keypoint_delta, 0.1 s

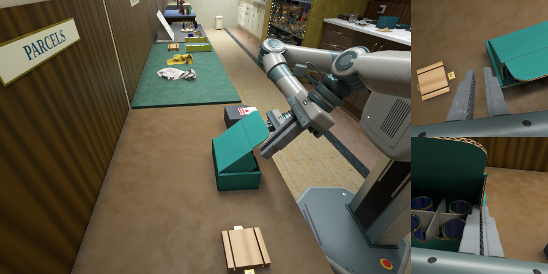R 124 462 629, -95 31 -5, -4 4 100, 2. L 158 363 425, -56 83 0, 9 6 99, 16. Base. Camera 1338, 0 60 80, 100 0 0

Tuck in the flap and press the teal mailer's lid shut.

R499500500501500505501500496 L482461500531516507518514510 B500500500
